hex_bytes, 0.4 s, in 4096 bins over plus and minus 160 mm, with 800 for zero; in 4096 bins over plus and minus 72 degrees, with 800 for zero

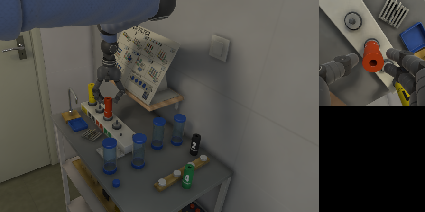R -192 652 1142, -3 100 0, -100 -3 1, 48, tips 0 -36 176, 15 35 178, -15 35 178. Base. Camera 814, 4 51 86, 100 -8 0

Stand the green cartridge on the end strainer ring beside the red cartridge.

8AE7816587FE80180EACB8007F3801800800800800800800800800800
